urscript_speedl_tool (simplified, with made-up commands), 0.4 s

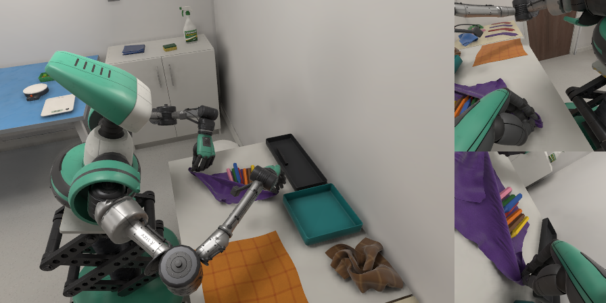R 127 760 722, 41 91 10, -12 -6 99, 0, tips 14 42 125, 21 52 126, 3 50 126, -13 47 122, -28 49 109. L -175 761 858, -45 88 -11, -32 -5 95, 0, tips 15 -51 120, 22 -59 126, 4 -52 123, -12 -51 121, -28 -52 109. Base. Camera 802, -3 63 78, 100 5 0

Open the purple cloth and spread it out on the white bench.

right: speedl(in_tool([0.000, 0.000, 0.000, 0.00, 0.00, 0.00]), a=5)
right: rq_move(255)
right: set_thumb([0.000, 0.000, 0.000])
right: set_index([0.000, 0.000, 0.000])
right: set_middle([0.000, 0.000, 0.000])
right: set_ring([0.000, 0.000, 0.000])
right: set_little([0.000, 0.000, 0.000])
left: speedl(in_tool([0.005, 0.008, 0.004, 0.00, 0.00, 0.00]), a=5)
left: rq_move(255)
left: set_thumb([-0.003, 0.030, 0.013])
left: set_index([0.002, -0.016, 0.006])
left: set_middle([-0.002, -0.009, 0.004])
left: set_ring([0.000, 0.002, 0.000])
left: set_little([0.000, 0.000, 0.000])
set_base([0.000, 0.000, 0.000])
